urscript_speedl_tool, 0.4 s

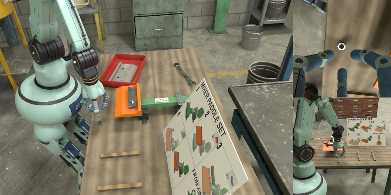R -242 703 814, 1 100 1, 96 0 -29, 34, tips 0 -25 147, 22 13 147, -22 13 147. Base. Camera 783, -3 62 78, 100 4 0

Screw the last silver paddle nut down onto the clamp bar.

speedl(in_tool([0.000, 0.000, 0.014, 0.00, 0.00, 0.00]), a=5)
rq_move(200)
set_thumb([0.000, 0.006, -0.001])
set_index([-0.008, -0.003, -0.001])
set_middle([0.007, -0.005, -0.001])
set_base([0.000, 0.000, 0.000])
